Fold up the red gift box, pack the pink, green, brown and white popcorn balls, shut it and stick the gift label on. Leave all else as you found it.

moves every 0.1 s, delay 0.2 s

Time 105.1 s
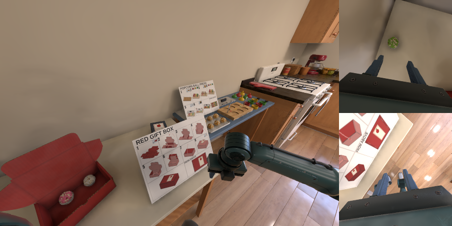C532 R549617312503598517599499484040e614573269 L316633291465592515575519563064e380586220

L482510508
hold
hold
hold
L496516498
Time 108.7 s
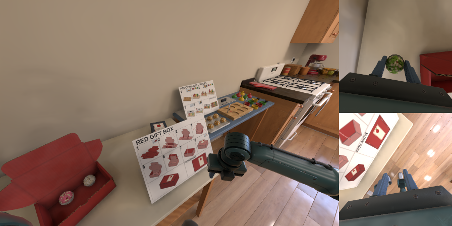C532 R549617312503598517599499484040e614573269 L349626275481597516582507557047e393591203

L556504529500501495500e493504513
L553505535501499496500e490507523
L550505538501497497500
L548505540502496499500
L547505541502495500500
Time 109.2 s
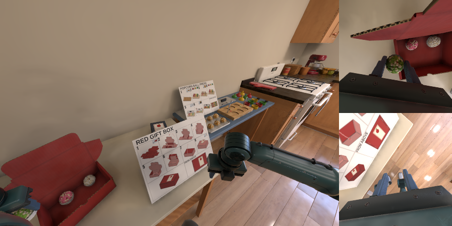C532 R549617312503598517599499484040e614573269 L382627288490598517584499555047e393594206

L546506541501495501500e485504549
L544509540501495502500e482496553
L536521534501495502500e488496544
L525535527501496501500e501505529
L513542517e509511511
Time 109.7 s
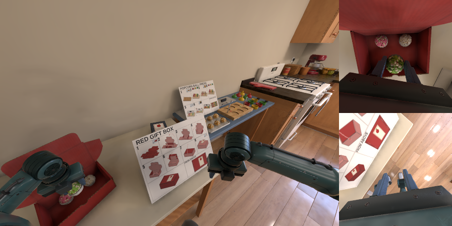C532 R549617312503598517599499484040e614573269 L407632310486597518578500562047e386597232

L503543508501500500500e509511498
L498536503
L498526502
L499513501
L500505500
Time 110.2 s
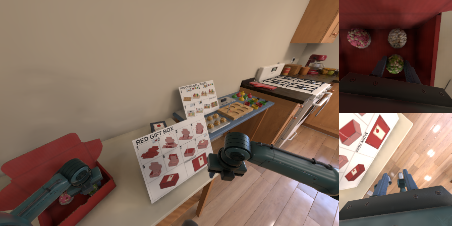C532 R549617312503598517599499484040e614573269 L411652316484597518577500564047e389601239

hold
hold
L500500500500500500500
hold
hold
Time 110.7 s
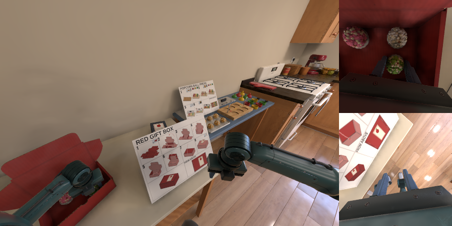C532 R549617312503598517599499484040e614573270 L411653316484597518577501564047e389602238

hold
L499501500500500500517
hold
L500502500
L500501500500500499500
hold
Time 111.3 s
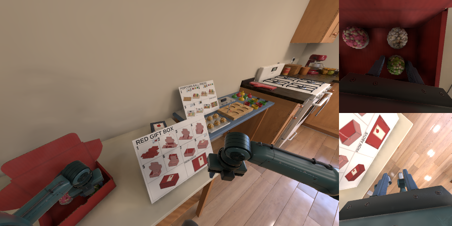C532 R550617312503598517599499484040e614573269 L411653316484597518577501564062e389602238

hold
L500498500
L501480498
L503456496
L504443495
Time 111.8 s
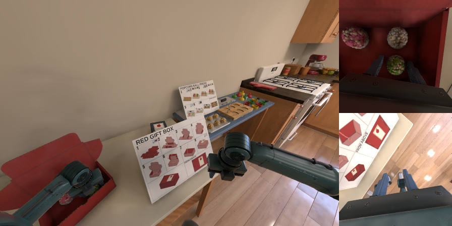C532 R550617312503598517599499484040e614573269 L411654316485597518577500564064e389602238

L504442495e482479516
L503461497e483478514
L501485499e492488507
L500498500
hold
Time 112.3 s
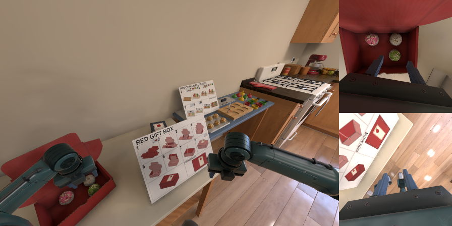C532 R549617312503598517599499484040e614573269 L413628314485597519577500564064e382594243

L500500500
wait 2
B500499502
B500497504
B499494507
B499492509
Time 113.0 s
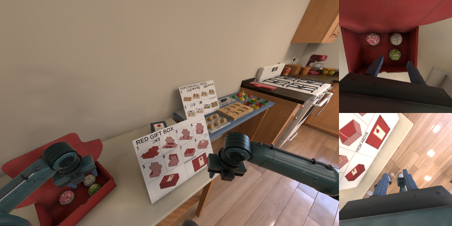C532 R550617312503598517599499484040e614573269 L413628314485597518577500564064e382593243

B499491511
B499489513
B499487516
B499485519
B498484521
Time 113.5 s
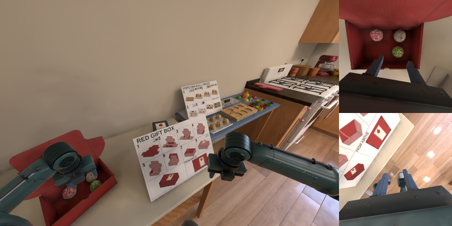C532 R550617312503598517599499484040e614573269 L413628314485597518577500564064e382593244

B498482523
B498480525
B498478527
B498476529
B498475531
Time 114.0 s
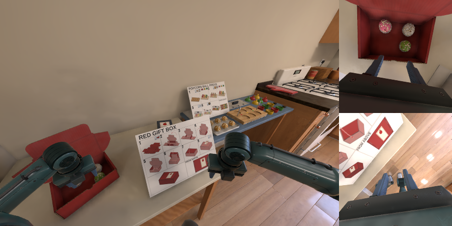C532 R550617312503598517599499484040e614573269 L413628314485597518577500564064e381593245

B498474533
B498472534
B497471536
B497469538
B497468540
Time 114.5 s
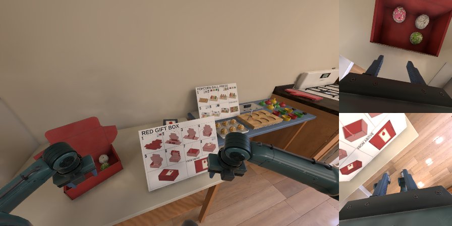C532 R550617312503598517599499484040e613573268 L413628314485597518577500564064e381593245

B498467541
B498466543
B498465544
B497464545
B497463546
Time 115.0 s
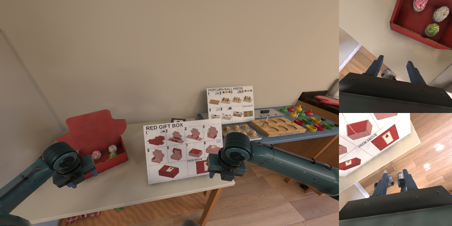C532 R550617312503598517599499484040e614573269 L413628314485597518577500564064e382593243

B497462547
B497461548
B497460549
B497460549
B497460550
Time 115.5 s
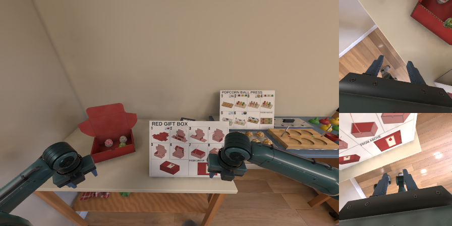C532 R550617312503598517599499484040e614573269 L413628314485597518577500564064e382593243

B498460550
B498459551
B497459551
B497459551
B497459551
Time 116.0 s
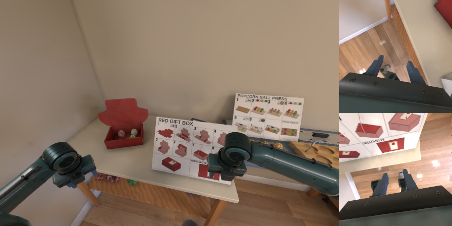C532 R550617312503598517599499484040e613573268 L413628314485597518577500564064e380593246

B497459551
B497459550
B497460550
B497460550
B498460549
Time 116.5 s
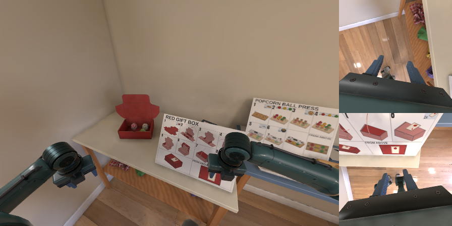C532 R550617312503598517599499484040e613573268 L413628314485597519577500564064e380593246

B498461548
B497462547
B497463547
B497463546
B497464544
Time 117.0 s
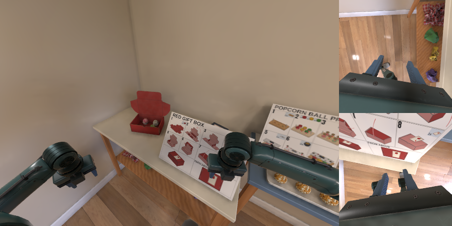C532 R549617312503598517599499484040e613573268 L413628314485597518577500564064e380593246

B497465543
B498467542
B498468540
B498469538
B497470537
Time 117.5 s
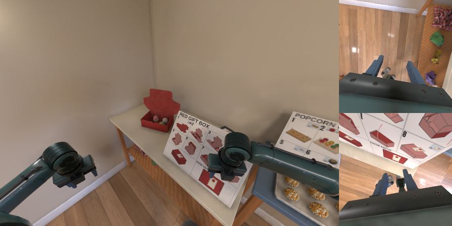C532 R549617312503598517599499484040e613573268 L413628314485597519577500564064e381593245

B497471536
B498473534
B498475532
B498476530
B498477528
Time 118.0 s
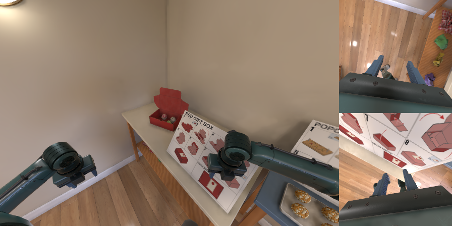C532 R549617312503598517599499484040e613573268 L413628314485597519577500564064e381593245

B498479525
B498481523
B498483521
B499485520
B499487517
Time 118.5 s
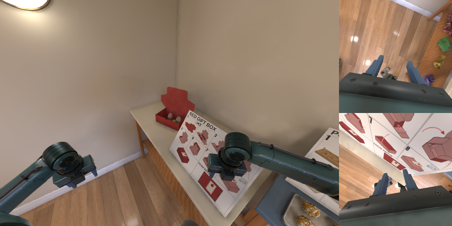C532 R549617312503598517599499484040e614573269 L413628314485597518577500564064e381593244

B499488515
B499490512
B499492510
B499494507
B499496505
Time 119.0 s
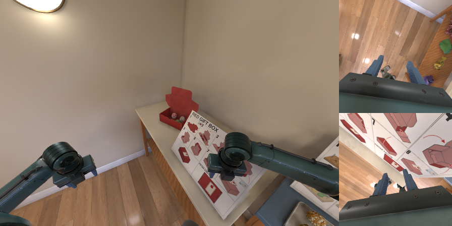C532 R549617312503598517599499484040e614573269 L413628314485597518577500564064e382593244

hold
hold
hold
R508476493499497503524
R517451486499494505500
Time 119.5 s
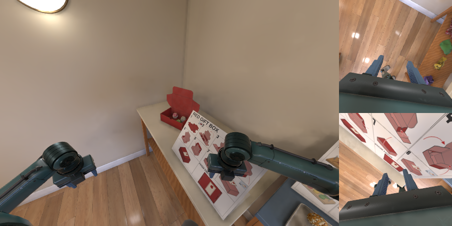C532 R550617312503598517599499484040e614573269 L413628314485597518577500564064e382593243

R523442484499492506500
R527444488499492505500
R534448495500494503500
R541454503501495501500
R548465513502496499500
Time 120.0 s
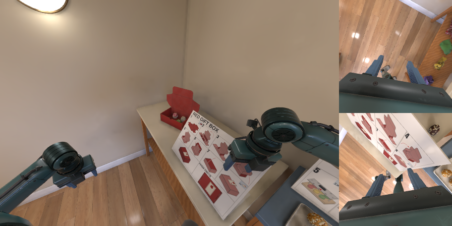C532 R560592306493598516600507495064e624563261 L413628314485597518577500564064e382593243

R553477523503497497500
R555491530505498495500
R554504534506498495500
R551518534507498495500
R547530532507498495500
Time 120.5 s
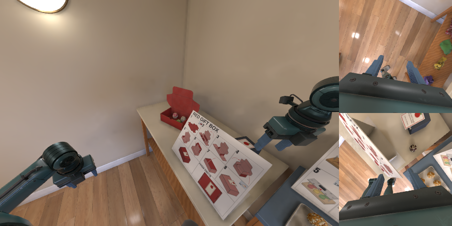C532 R587579316496598522600504502064e630555249 L413628314485597518577500564064e382593243

R539542527507498496500e503506488
R531551520507498497500
R522558512506498498500
R514562506505498500500
R507564501504499501500
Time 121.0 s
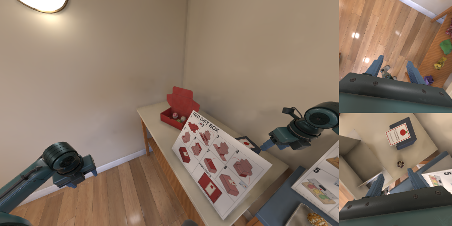C532 R609599330501595533600497506064e632558243 L413628314485597518577500564064e382593243

R503565498503500501500
R499565495503500502500
R496560493503500502500
R496538495
R498514498
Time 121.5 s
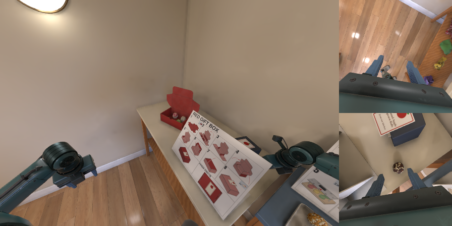C532 R612633330498593538600499507064e631567238 L413628314485597518577500564064e382593243

R499502499500500501500
hold
R500500500
R501502501
R507514507
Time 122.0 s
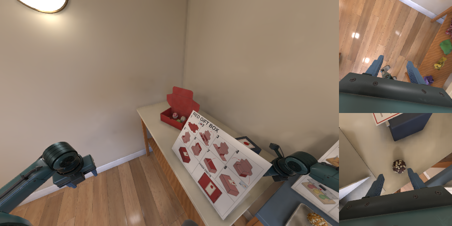C532 R611640329497592539600500507064e631570238 L413628314485597518577500564064e382593243

R512528512
R509533513e491514515
R503528511e491512514
R500515507
R499506502
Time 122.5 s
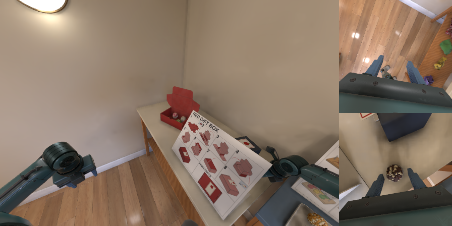C532 R615651334497592539600500507064e628574242 L413628314485597518577500564064e382593243

hold
hold
R500499500500500500496
hold
hold
R500500500500500500496
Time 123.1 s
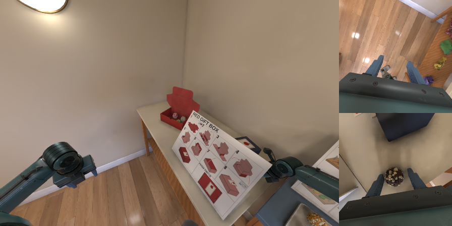C532 R615654335497592539600500507064e626577244 L413628314485597518577500564064e382593243

hold
R500500500500500500496
hold
R500500500500500500496
hold
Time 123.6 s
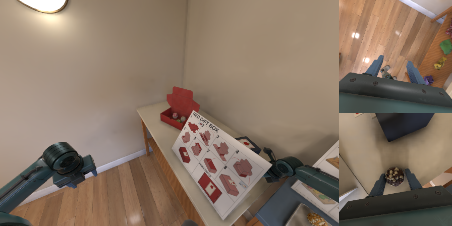C532 R615654335497592539600500507052e626576244 L413628314485597518577500564064e382593243

R500500500500500500496
hold
R500500500500500500496
R500497500
R499478499
R498456500
R495448508500501500500
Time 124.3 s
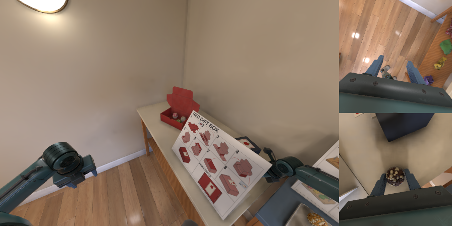C532 R615653335497592539600500507049e627576244 L413628314485597518577500564064e382593243

R491450517500501500500
R488451523
R488451523
R489451522500501500500e495488522
R489451522e494486523
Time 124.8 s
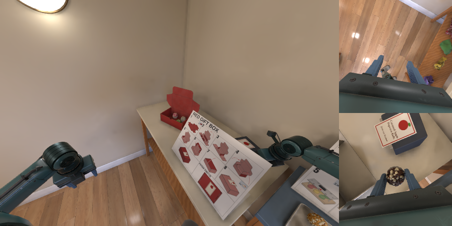C532 R611628341498592539600500506049e628569246 L413628314485597518577500564064e382593243

R489451522
R489454520500501500500
R493471513
hold
hold
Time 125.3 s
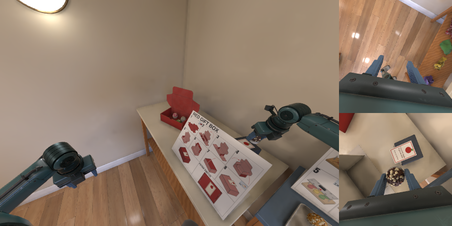C532 R605601352498592539600500505049e625563259 L413628314485597518577500564064e382593243

hold
hold
R500500500
hold
B501502499
B503505498
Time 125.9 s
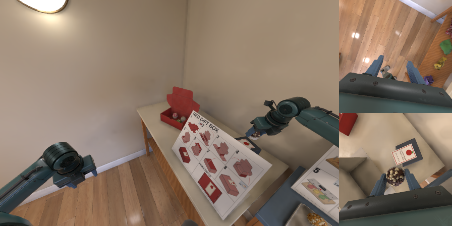C532 R605599354498592539600500504049e624562260 L413628314485597518577500564064e382593243

B506508496
B507510494
B509512493
B510515492
B512517491
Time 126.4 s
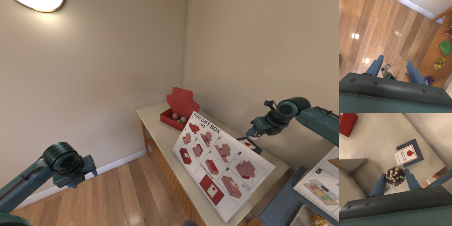C532 R605599354498592539600500504049e624562260 L413628314485597518577500564064e382593242

B514519489
B515521488
B516524487
B518526486
B520528485
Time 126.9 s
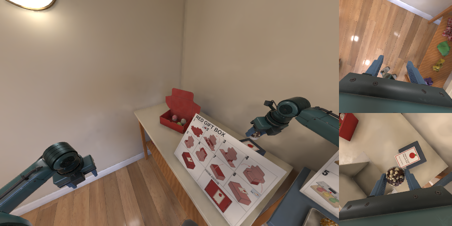C532 R605599354498592539600500504049e625562260 L413628314485597518577500564064e383593242

B521529484
B522531483
B523532482
B524534482
B525535481
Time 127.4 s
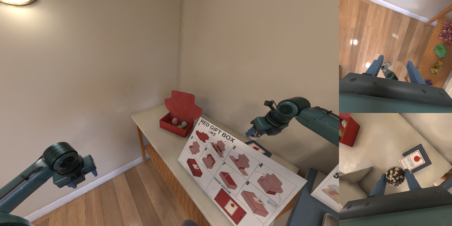C532 R605599354498592539600500504049e625562260 L413628314485597518577500564064e383593241

B526536480
B526537479
B527538479
B527538479
B528539479
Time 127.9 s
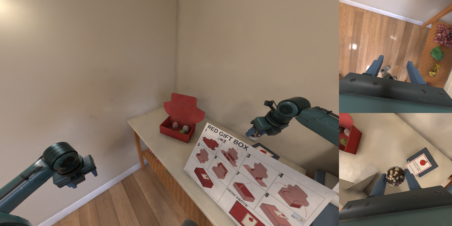C532 R605599354498592539600500504049e625562260 L413628314485597518577500564064e384593240

B528539478
B529540478
B529540478
B528540479
B528539479
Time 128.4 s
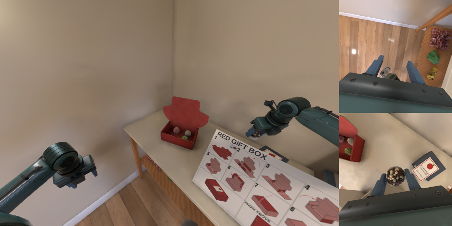C532 R605599354498592539600500504049e626562260 L413628314485597518577500564064e384593240

B528538479
B527538478
B526538479
B526537480
B526535481
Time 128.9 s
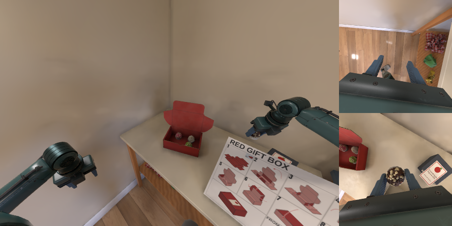C532 R605599354498592539600500504049e625562260 L413628314485597518577500564064e384593240

B525534481
B523533482
B522531483
B521530483
B520528484
